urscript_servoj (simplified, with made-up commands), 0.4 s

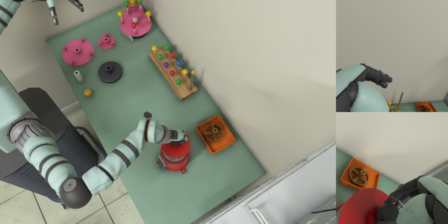R joints 29 114 -28 103 101 -68 74, 446 -543 240, -2 1 -100, 81 -58 -2, 23, tips 12 23 104, 19 58 105, 3 59 105. L joints 94 44 -23 113 -134 97 -105, 405 -26 523, -6 -85 -53, -100 8 -2, 81, tips 13 10 103, 18 -89 104, 3 -89 105. Torso joints 266. Camera 201 -787 1335, 25 30 -92, 75 -66 0
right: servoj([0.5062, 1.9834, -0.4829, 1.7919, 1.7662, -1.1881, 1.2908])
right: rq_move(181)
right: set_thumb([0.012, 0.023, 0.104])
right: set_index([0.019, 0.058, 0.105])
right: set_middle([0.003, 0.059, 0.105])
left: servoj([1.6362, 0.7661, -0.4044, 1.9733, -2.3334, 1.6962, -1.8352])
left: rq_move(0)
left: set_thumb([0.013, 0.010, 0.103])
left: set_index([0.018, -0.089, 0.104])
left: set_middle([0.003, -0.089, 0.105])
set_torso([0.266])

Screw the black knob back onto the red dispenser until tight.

right: servoj([0.9655, 1.6287, -0.6860, 1.6902, 1.9676, -2.3481, 2.6305])
right: rq_move(226)
right: set_thumb([0.014, 0.038, 0.099])
right: set_index([0.017, 0.047, 0.102])
right: set_middle([0.004, 0.055, 0.103])
left: servoj([1.6441, 0.7667, -0.4040, 1.9749, -2.3336, 1.7009, -1.8318])
set_torso([0.265])
